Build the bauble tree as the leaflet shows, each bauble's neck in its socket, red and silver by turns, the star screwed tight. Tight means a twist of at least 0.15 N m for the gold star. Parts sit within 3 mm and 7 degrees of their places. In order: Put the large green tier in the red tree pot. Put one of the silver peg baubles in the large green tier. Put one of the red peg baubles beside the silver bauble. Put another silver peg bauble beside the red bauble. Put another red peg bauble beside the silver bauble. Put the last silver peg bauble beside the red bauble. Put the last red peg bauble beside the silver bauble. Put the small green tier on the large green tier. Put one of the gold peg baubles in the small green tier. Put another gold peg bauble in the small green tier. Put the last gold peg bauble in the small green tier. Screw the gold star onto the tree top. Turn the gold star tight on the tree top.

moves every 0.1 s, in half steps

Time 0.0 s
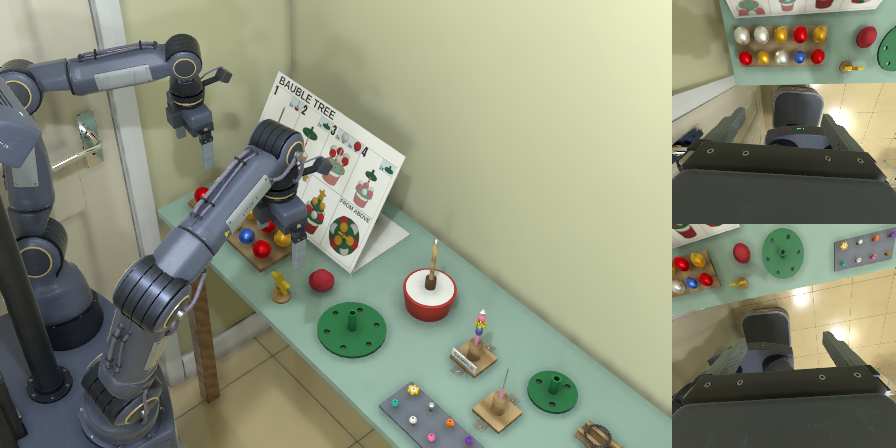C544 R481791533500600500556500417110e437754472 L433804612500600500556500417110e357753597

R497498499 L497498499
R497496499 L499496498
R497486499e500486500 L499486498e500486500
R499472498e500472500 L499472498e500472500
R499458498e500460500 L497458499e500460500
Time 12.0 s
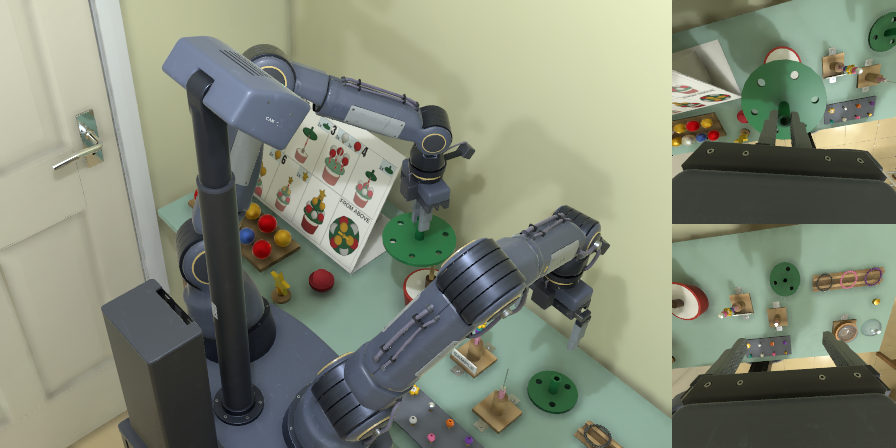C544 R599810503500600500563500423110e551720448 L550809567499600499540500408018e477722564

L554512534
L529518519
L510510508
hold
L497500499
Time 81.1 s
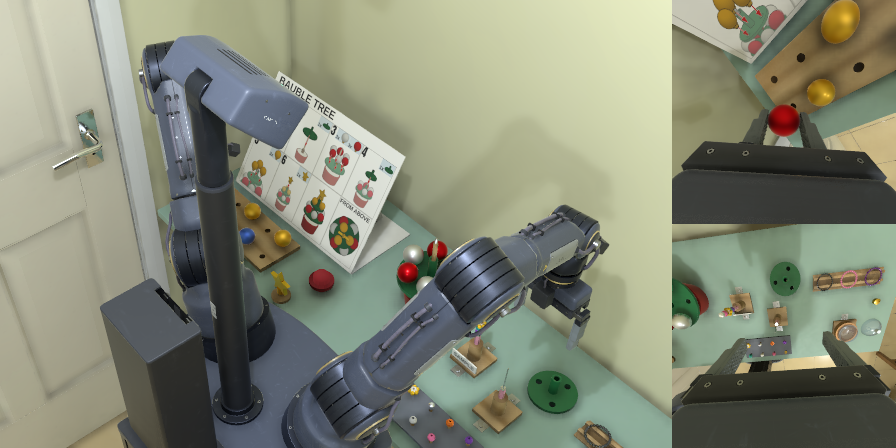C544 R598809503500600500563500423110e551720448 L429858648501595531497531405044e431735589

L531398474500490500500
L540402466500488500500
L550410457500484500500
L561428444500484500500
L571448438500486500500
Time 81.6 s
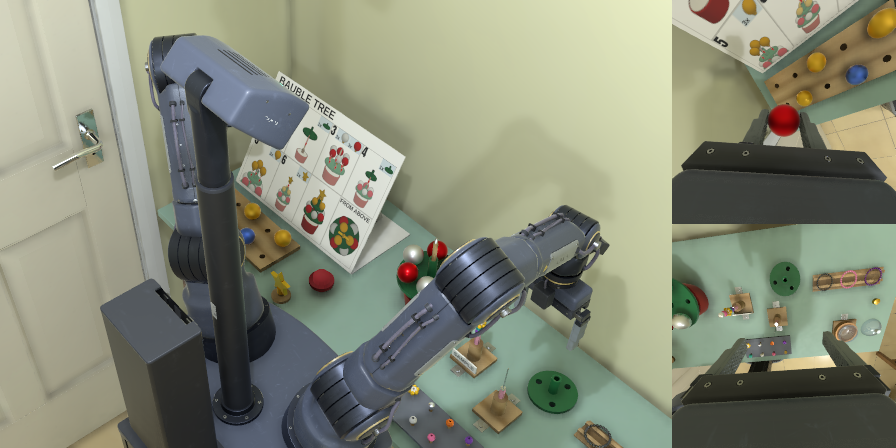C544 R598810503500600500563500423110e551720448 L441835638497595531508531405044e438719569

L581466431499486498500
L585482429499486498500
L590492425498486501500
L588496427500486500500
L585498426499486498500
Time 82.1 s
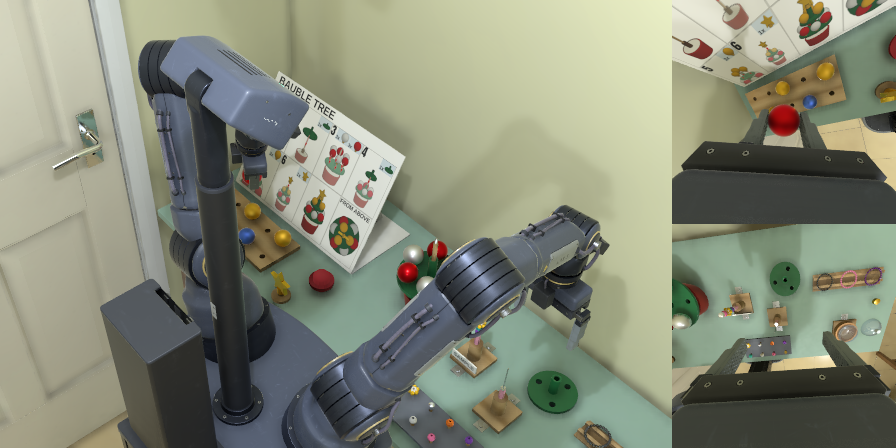C544 R599810503500600500563500423110e551720448 L463830621493595531520531407044e438715559

L587500425499486498500
L585500426500486500500
L587500425500486500500
L585498426499486498500
L587500425499486498500e564498488
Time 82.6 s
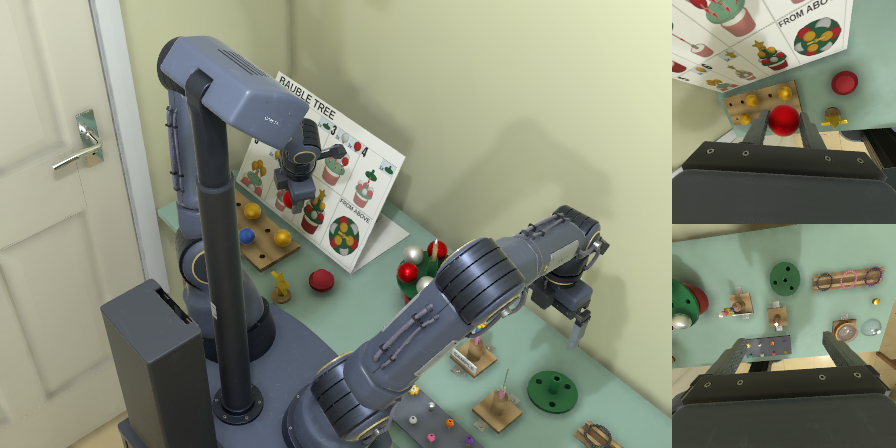C544 R599810503500600500563500423110e551720448 L486830602489595530531532410044e448715559

L586500428499488498500e571500484
L588500427499488498500e574502482
L586498428499486498500e575504479
L585500426499486498500
L587500425499488498500
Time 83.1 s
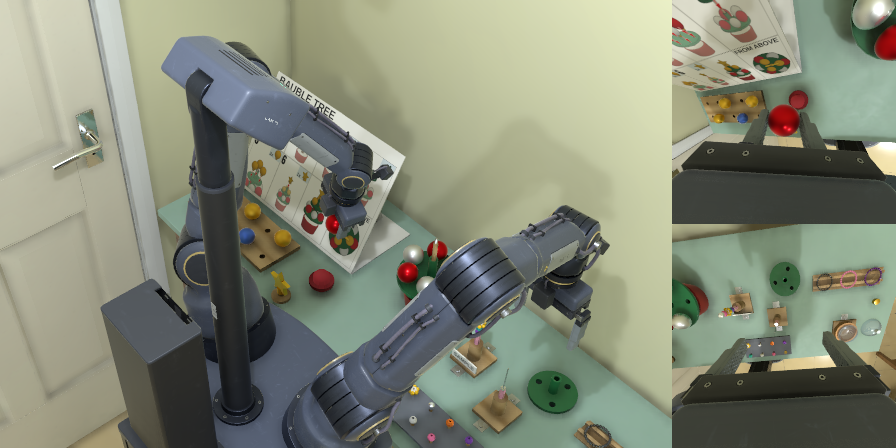C544 R599810503500600500563500423110e551720448 L509830583486595528542532415044e467715553

L584500427498488501500
L585498429498488501500
L588498427499488498500
L589500431499488498500
L592500436499488498500
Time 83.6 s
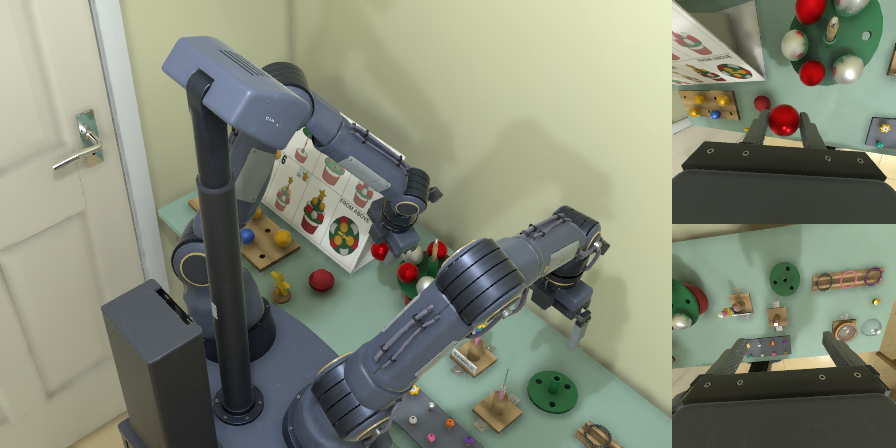C544 R599810503500600500563500423110e551720448 L532829565483595526551531420044e485720545

L599500450499488498500
L604498469499490498500
L603500491500494500500
L596502518
L581508528
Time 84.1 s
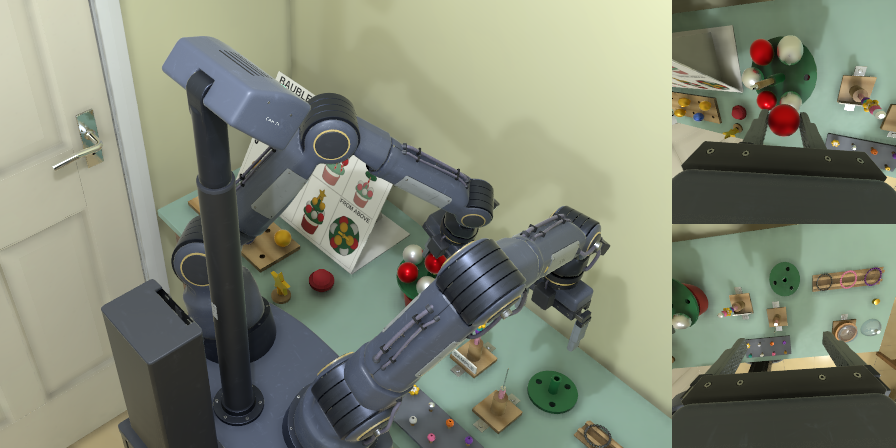C544 R599810503500600500563500423110e551720448 L559830559481595525556531424044e504732541

L553516525
L530518516
L510512508
hold
L497500499
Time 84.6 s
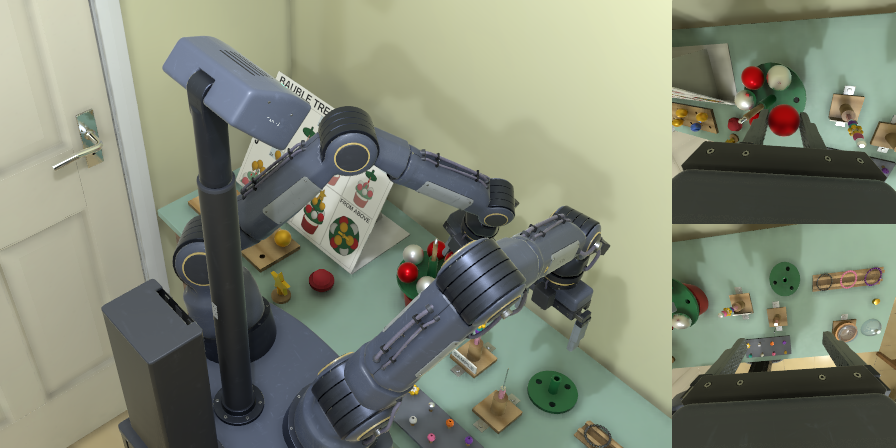C544 R599810503500600500563500423110e551720448 L567833562481595525556531423044e510738542

L497500499
hold
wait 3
L496498501
L494498502
hold
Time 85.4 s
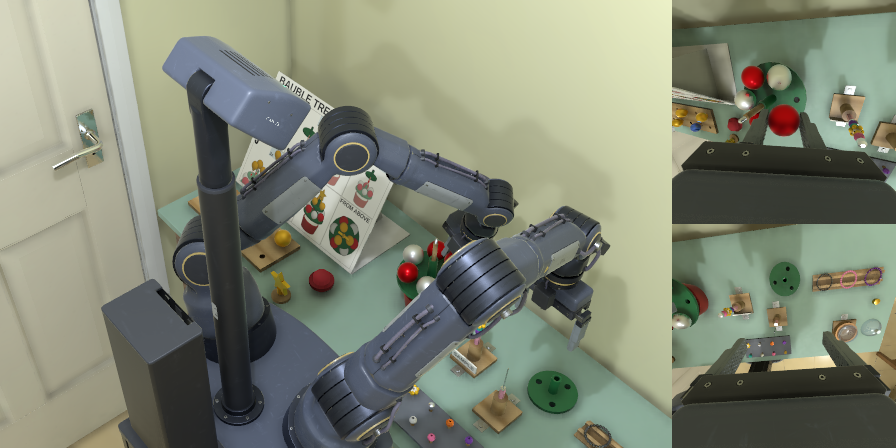C544 R599810503500600500563500423110e551720448 L566833562481595525556531423044e510738542

hold
L497498502
hold
L498502501
L498524501
L498546501
L498556501
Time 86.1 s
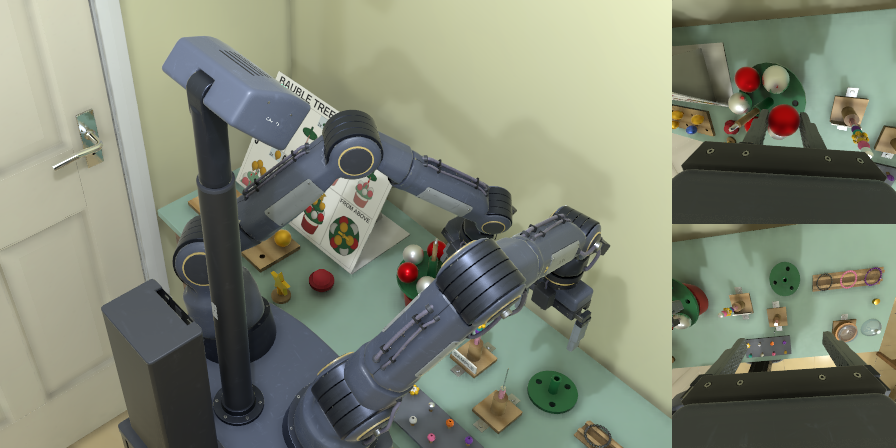C544 R599810503500600500563500423110e551720448 L567840563481595525556531423044e511740542

L498552501
L498544501
L498530501
L497520499
L497516499
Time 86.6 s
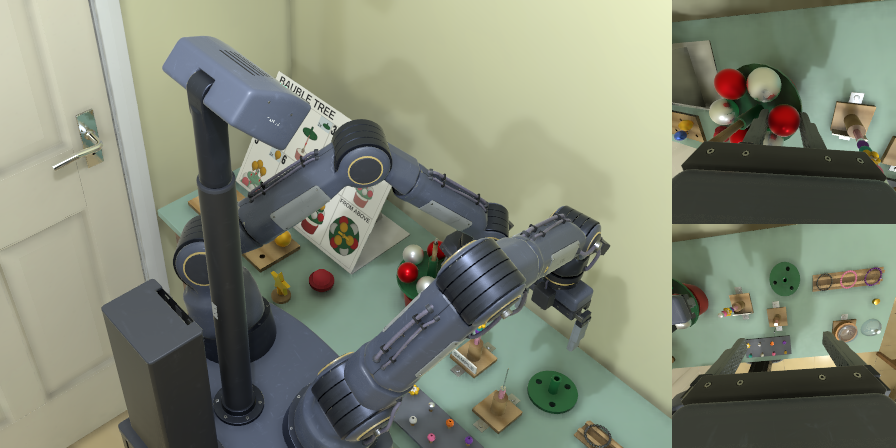C544 R599810503500600500563500423110e551720448 L567849563481595525556531423044e515745543

hold
hold
hold
hold
R497498499500500500460 L498498501500500500512
R497498499500500500460
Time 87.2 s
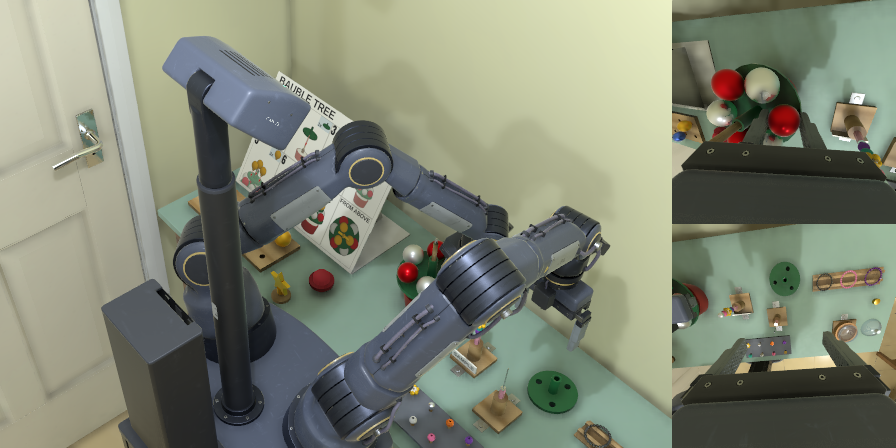C544 R599810503500600500563500423110e551720448 L567850563481595525556531423044e516746543

R497498499500500500460 L497500499
R497498502500500500460
R497498502500500500460
R496498501500500500469
R497498499
